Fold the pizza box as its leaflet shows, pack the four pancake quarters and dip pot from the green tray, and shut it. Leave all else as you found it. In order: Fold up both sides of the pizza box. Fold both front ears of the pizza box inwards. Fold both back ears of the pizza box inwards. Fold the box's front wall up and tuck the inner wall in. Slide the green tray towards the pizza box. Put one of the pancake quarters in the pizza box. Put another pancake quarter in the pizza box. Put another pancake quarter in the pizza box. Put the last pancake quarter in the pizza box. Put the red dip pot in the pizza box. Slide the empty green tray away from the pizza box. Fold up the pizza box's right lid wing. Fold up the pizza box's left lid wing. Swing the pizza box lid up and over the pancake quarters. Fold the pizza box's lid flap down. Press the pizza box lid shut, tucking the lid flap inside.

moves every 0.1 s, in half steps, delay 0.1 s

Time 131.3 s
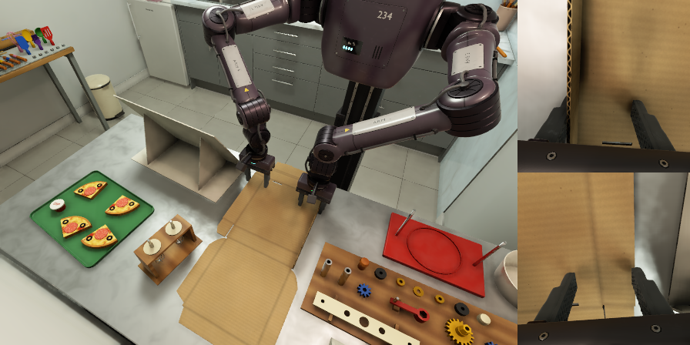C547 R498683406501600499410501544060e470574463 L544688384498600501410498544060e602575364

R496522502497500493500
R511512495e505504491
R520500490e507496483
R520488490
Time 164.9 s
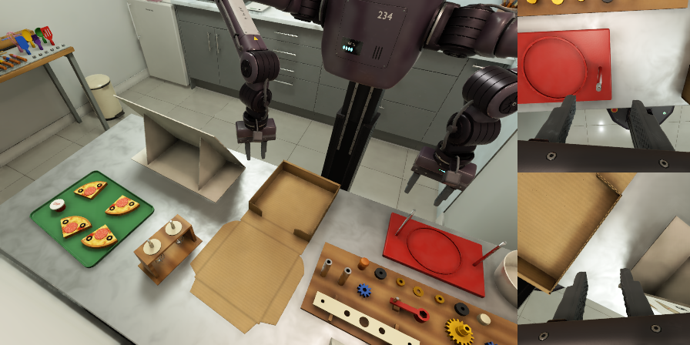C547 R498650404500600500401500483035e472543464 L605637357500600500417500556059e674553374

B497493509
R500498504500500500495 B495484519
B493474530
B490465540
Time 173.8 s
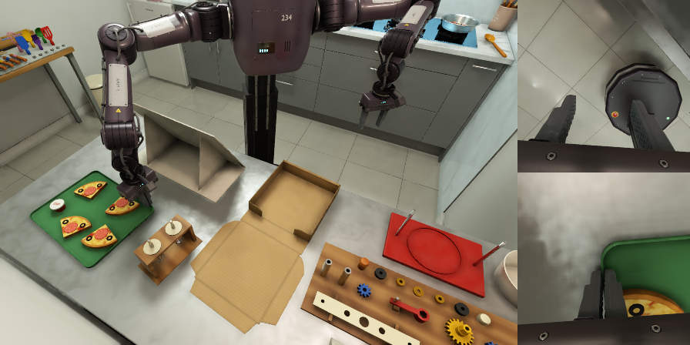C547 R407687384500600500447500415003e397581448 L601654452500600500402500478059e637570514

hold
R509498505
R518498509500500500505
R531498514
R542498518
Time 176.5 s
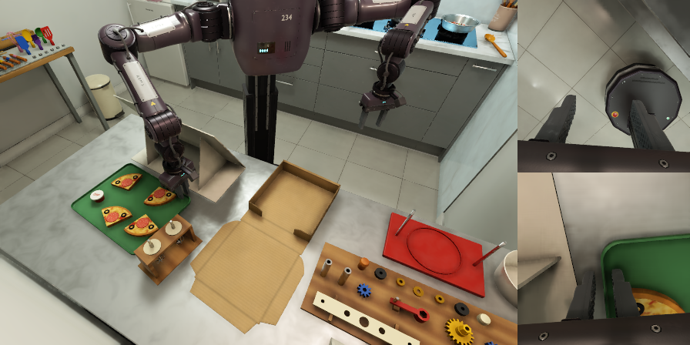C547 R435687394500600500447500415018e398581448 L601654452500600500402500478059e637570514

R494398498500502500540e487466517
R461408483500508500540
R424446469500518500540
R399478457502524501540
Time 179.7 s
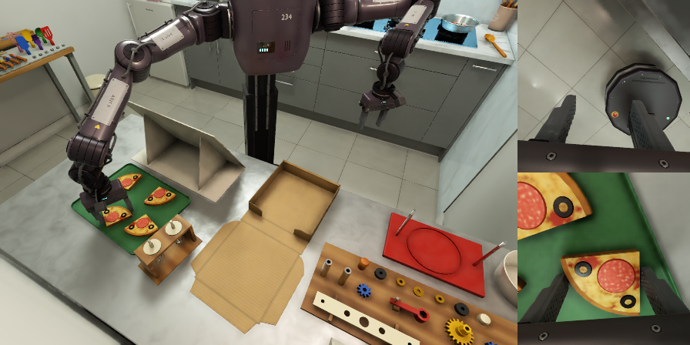C547 R385687372500600500417500444079e409588438 L601654452500600500402500478059e637570514

hold
R501496503500500500497
R503496503
R503498503500500500497
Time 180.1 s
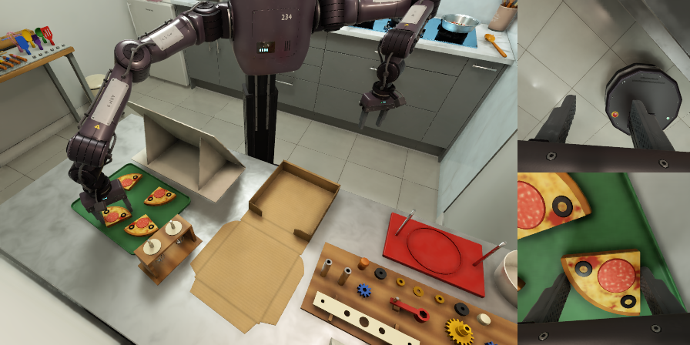C547 R385687372500600500417500444075e409588438 L601654452500600500402500478059e637570514

hold
hold
R502498505500500500497
hold
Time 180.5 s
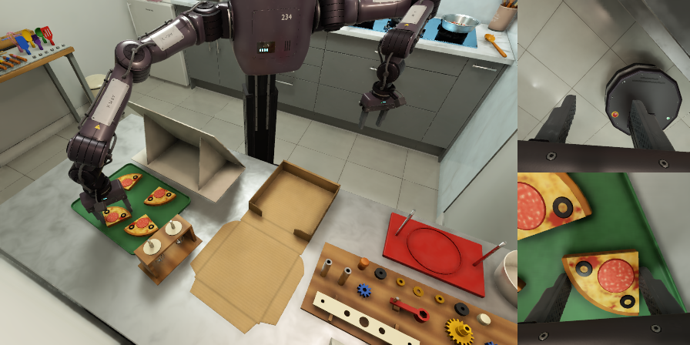C547 R385687372500600500417500444072e409588438 L601654452500600500402500478059e637570514

hold
R501496503500500500497
hold
hold
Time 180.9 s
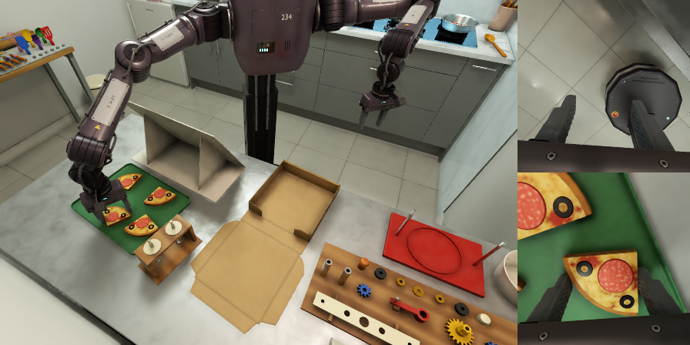C547 R385687372500600500417500444070e410588438 L601654452500600500402500478059e637570514

R500498504
R500498504498500499497
R502488505
R502472505
R505442504
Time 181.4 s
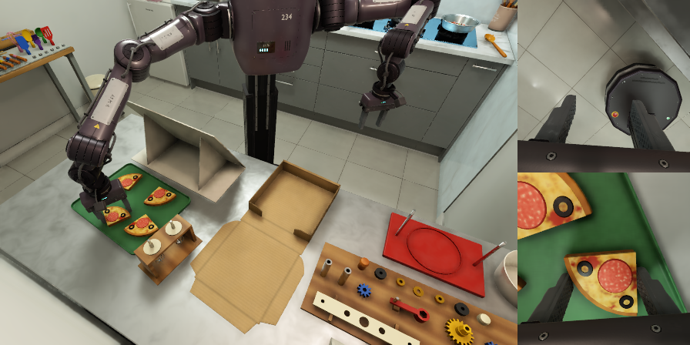C547 R385687372500600500417500444068e408588438 L601654452500600500402500478059e637570514

R512408502500502500500
R535396503500508500497
R573410504502514501500
R599430504502518501500
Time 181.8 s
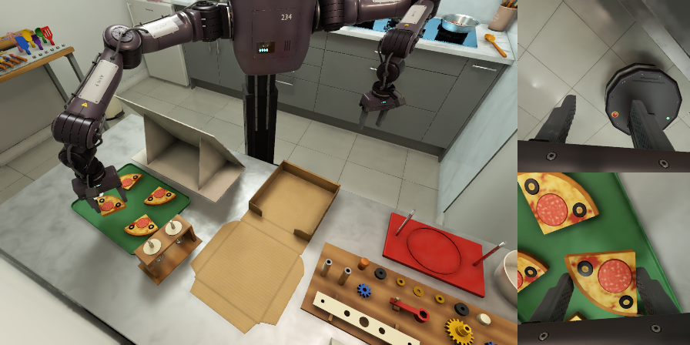C547 R389670372500600499416500446067e403578442 L601654452500600500402500478059e637570514

R608442503500522500500
R612448504500522500500e510470495
R613452507500522500500e524466483
R615456507500524500497e532466478
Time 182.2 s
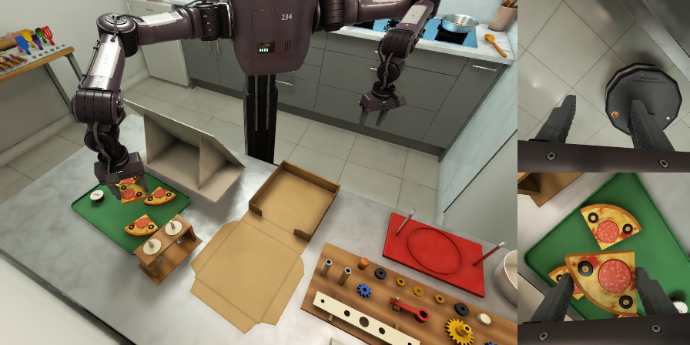C547 R411657372500600500408500460066e402572444 L601654452500600501402500478059e637570514

R617464508501524498500e536466478
R618468511501524498500e545466472
R618472511500524500500e552466471
R620478511500524500500e554474471
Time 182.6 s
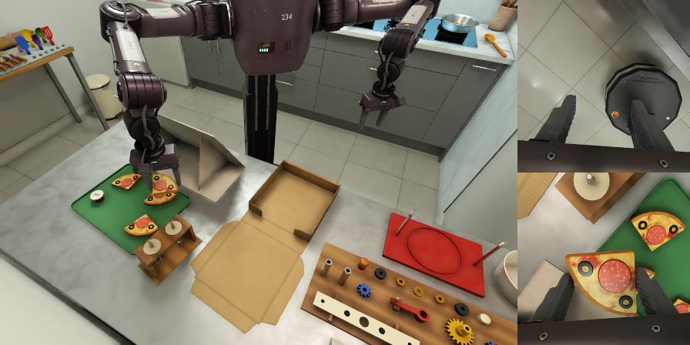C547 R437648373500600500403500477065e409564440 L601654452500600500402500478059e637570514

R621484514500524500500e561478470
R620490518500524500500e567478470
R620494518501524498500e570488469
R620502518501526498500e573496470
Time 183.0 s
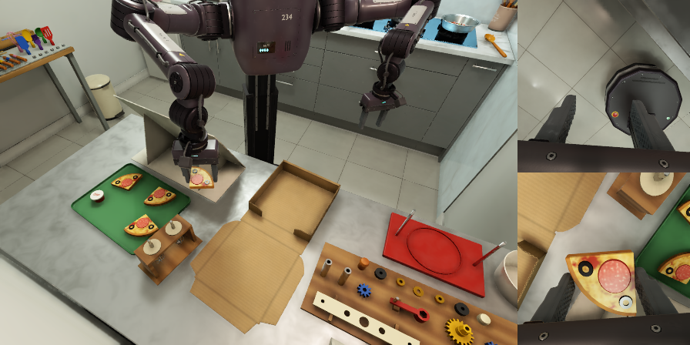C547 R464645375499600500400499495064e421558434 L601654452500600501402500478059e637570514

R617508519500526500500e581496473
R617512519498524499500e585502474
R616518521498524499500e584514476
R615526525501524498500e587524480
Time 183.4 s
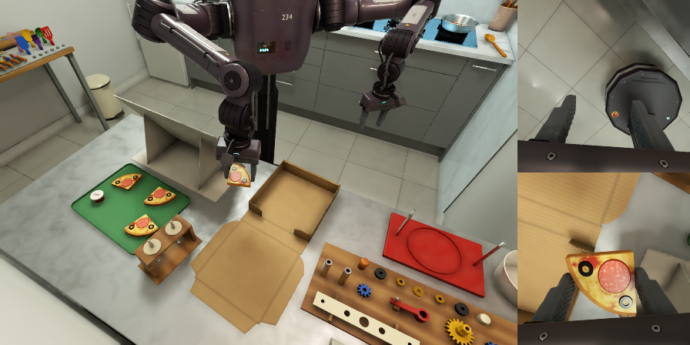C547 R490647379499600500401499514064e438557428 L601654452500600500402500478059e637570514

R613530524501524498500
R610534525498524499500
R608538526498522499500
R605544527500522500500
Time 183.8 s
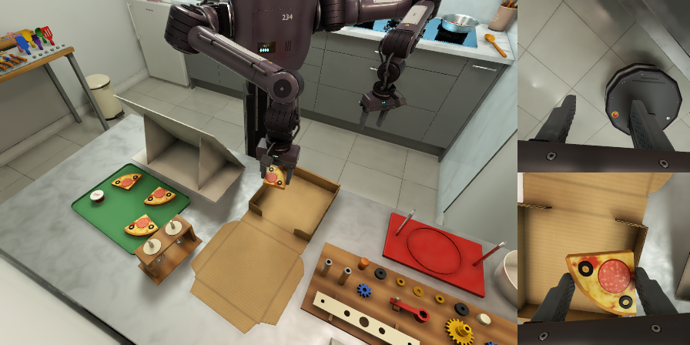C547 R516653384499600500405499532064e457563425 L601654452500600500402500478059e637570514

R603548527500522500500
R603550528499522497500
R600552530499522497500
R576542525498516499500
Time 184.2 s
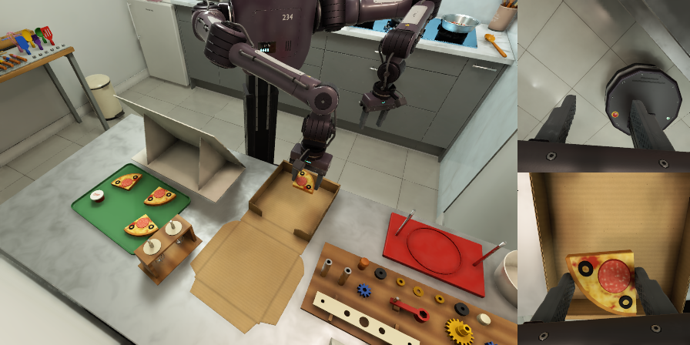C547 R540664390499600500412499548064e479573427 L601654452500600500402500478059e637570514

R534518513
hold
hold
hold
